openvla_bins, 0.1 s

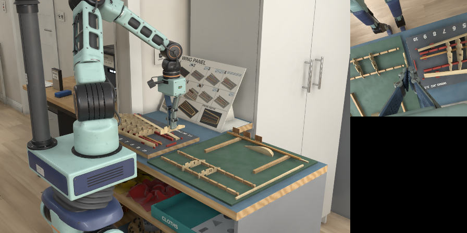R -12 27 1694, 1 95 32, -66 -23 72, 2. Base. Camera 701, -1 -95 -33

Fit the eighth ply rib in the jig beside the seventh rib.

117 123 143 128 128 128 0 128 128 128
